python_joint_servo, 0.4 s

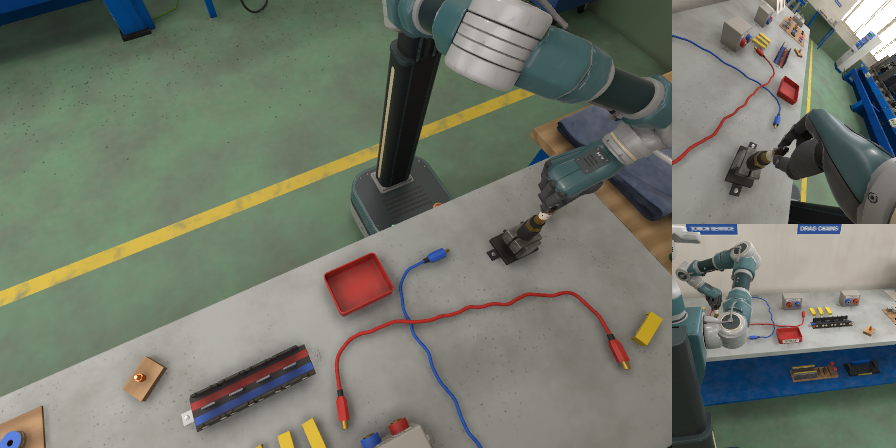R joints 114 15 -120 91 -76 105 -17, 516 -79 1005, 0 -1 -100, -13 -99 1, 2, tips 15 34 124, 16 57 125, 7 45 63, -10 42 56, -22 42 51. Torso joints 681. Base. Camera 667 -576 1608, -43 16 -89, 41 91 -3
arm.servo_j([1.997, 0.258, -2.090, 1.588, -1.331, 1.825, -0.294])
arm.gripper.move(0.002)
arm.move_thumb(0.015, 0.034, 0.124)
arm.move_index(0.016, 0.057, 0.125)
arm.move_middle(0.007, 0.045, 0.063)
arm.move_ring(-0.010, 0.042, 0.056)
arm.move_little(-0.022, 0.042, 0.051)
torso.move(0.681)
base.move(0.000, 0.000, 0.000)

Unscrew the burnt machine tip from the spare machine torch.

arm.servo_j([2.075, 0.442, -2.089, 1.961, -1.775, 1.546, -0.906])
arm.gripper.move(0.000)
arm.move_thumb(0.016, 0.049, 0.120)
arm.move_index(0.018, 0.045, 0.120)
arm.move_ring(-0.011, 0.042, 0.056)
